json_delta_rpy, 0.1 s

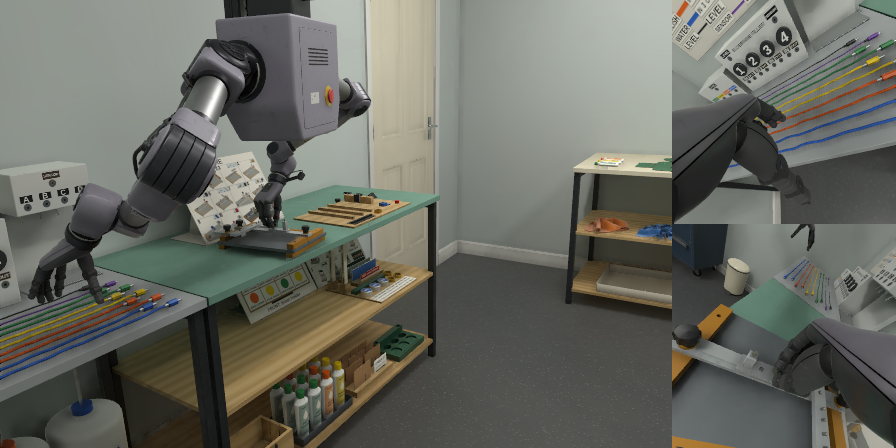R 263 -414 76, -5 4 -100, 29 96 2, 6, tips 15 35 125, 21 57 125, 5 55 126, -12 43 56, -28 40 51. L 320 389 133, 0 0 -100, -100 0 0, 96, tips 15 12 123, 26 -105 124, 5 -106 125, -16 -106 122, -40 -102 103. Base. Camera -539 1197 541, 33 -91 -26, -94 -33 -4

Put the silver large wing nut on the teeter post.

{"right": {"position": {"x": -0.1, "y": 1.1, "z": 0.1}, "rotation": {"roll": 0.1, "pitch": 0.0, "yaw": -4.2}, "grip": 0.00}}
